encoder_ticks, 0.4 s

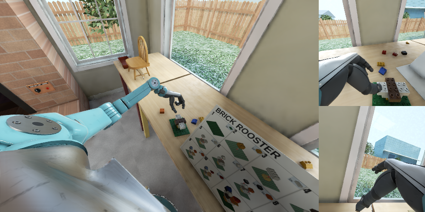R joints 31 13 13 128 -6 -78 41, 571 -393 313, 70 1 -71, 51 -70 50, 96, tips 15 -12 123, 21 106 124, 4 106 125. L joints 45 33 -23 73 82 -66 -5, 582 206 103, -22 -59 -78, -94 35 0, 29, tips 15 -16 124, 15 -77 125, 7 -44 74. Torso joints 251. Base. Head 36 46. Camera 156 47 584, 56 41 -72, 59 -81 0
2401,2191,2200,3504,1978,1163,2513,96,15,-12,123,21,106,124,4,106,125,2561,2420,1787,2876,2978,1292,1996,29,15,-16,124,15,-77,125,7,-44,74,251,0,0,2048,2458,2573

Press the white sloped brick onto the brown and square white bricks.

2401,2191,2200,3504,1978,1163,2514,96,15,-12,123,21,106,124,4,106,125,2498,2443,1805,2988,2843,1406,2230,29,15,-16,124,15,-77,125,7,-44,74,251,0,0,2048,2458,2573
